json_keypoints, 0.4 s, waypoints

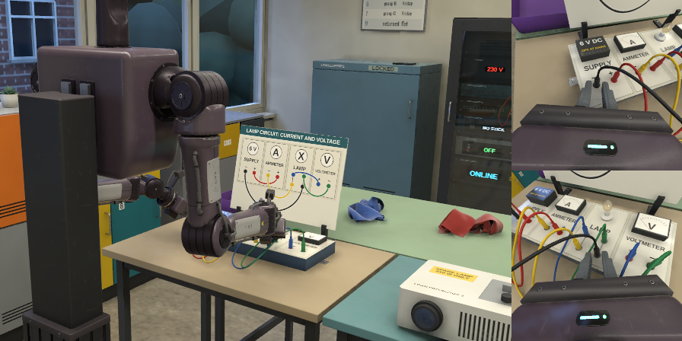R 569 -93 921, 70 37 -61, 46 -89 0, 19. L 590 200 924, 73 -30 -62, -38 -92 0, 19. Base. Camera -906 -1023 1546, 81 54 -23, 56 -83 2
{"right": {"points": [485.0, -137.2, 994.9, 560.2, -76.2, 921.4, 578.2, -110.5, 921.6]}, "left": {"points": [502.7, 236.3, 998.1, 582.5, 182.2, 924.1, 597.3, 217.9, 924.1]}, "base": [0.0, 0.0, 0.000]}

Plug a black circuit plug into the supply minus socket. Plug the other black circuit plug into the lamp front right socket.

{"right": {"points": [438.0, -164.1, 1044.3, 511.8, -98.9, 971.7, 534.0, -141.2, 972.0]}, "left": {"points": [455.2, 260.5, 1047.9, 533.4, 202.1, 974.1, 551.8, 246.1, 974.3]}, "base": [-0.4, 0.4, 0.000]}
